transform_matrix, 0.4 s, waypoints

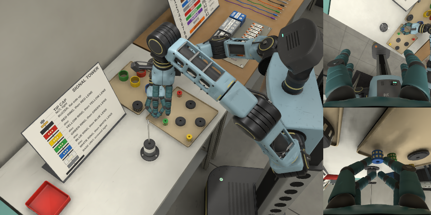R 520 -143 52, -7 64 -77, -99 -10 0, 20, tips 18 -17 131, 19 19 131, -19 9 129, -19 -9 129. L 469 99 515, 0 0 -100, 0 -100 0, 112, tips 19 66 131, 19 -66 131, -19 -66 131, -19 66 131. Base. Camera 421 740 1331, 5 -58 -81, -100 -9 0
right matrix: 0.080 -0.995 -0.066 0.520 -0.762 -0.104 0.639 -0.143 -0.642 -0.001 -0.767 0.052; gripper: 0.020; thumb: 0.018 -0.017 0.131; index: 0.019 0.019 0.131; middle: -0.019 0.009 0.129; ring: -0.019 -0.009 0.129
left matrix: 1.000 0.000 -0.002 0.469 0.000 -1.000 0.000 0.099 -0.002 0.000 -1.000 0.515; gripper: 0.112; thumb: 0.019 0.066 0.131; index: 0.019 -0.066 0.131; middle: -0.019 -0.066 0.131; ring: -0.019 0.066 0.131
base: 0.000 0.000 0.000

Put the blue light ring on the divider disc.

right matrix: -0.067 -0.996 0.059 0.526 -0.761 0.089 0.643 -0.078 -0.645 -0.002 -0.764 0.206; gripper: 0.005; thumb: 0.018 -0.011 0.129; index: 0.019 0.009 0.129; middle: -0.019 0.008 0.128; ring: -0.019 -0.009 0.128
left matrix: 1.000 0.000 -0.002 0.469 0.000 -1.000 -0.001 0.099 -0.002 0.001 -1.000 0.516
